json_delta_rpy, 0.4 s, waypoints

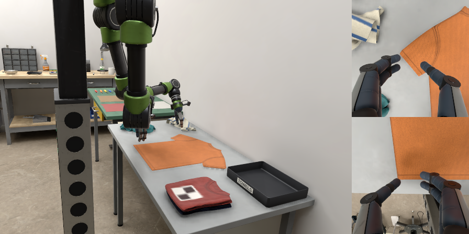R 235 229 866, 0 5 -100, 7 -100 -5, 40, tips 0 -29 146, 12 28 147, -12 28 147. L 529 329 890, 22 0 -97, -21 -98 -5, 42, tips 0 30 146, 12 -29 147, -12 -29 147. Base. Camera -172 -1111 1372, 41 87 -27, 91 -41 5

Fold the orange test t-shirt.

{"right": {"position": {"x": 2.4, "y": 8.8, "z": -15.4}, "rotation": {"roll": -2.2, "pitch": -0.1, "yaw": 1.6}, "grip": 0.15, "thumb": {"thumb_x": 0.0, "thumb_y": 14.2, "thumb_z": -4.1}, "index": {"index_x": 0.0, "index_y": -10.9, "index_z": -2.9}, "middle": {"middle_x": 0.0, "middle_y": -10.9, "middle_z": -2.9}}, "left": {"position": {"x": 2.3, "y": -2.1, "z": -6.2}, "rotation": {"roll": 0.3, "pitch": 2.4, "yaw": -1.2}, "grip": 0.09, "thumb": {"thumb_x": 0.0, "thumb_y": -19.6, "thumb_z": -6.0}, "index": {"index_x": 0.0, "index_y": 14.8, "index_z": -3.5}, "middle": {"middle_x": 0.0, "middle_y": 14.8, "middle_z": -3.5}}, "base": {"forward": -0.1, "left": 0.1, "turn_left": 0.0}}
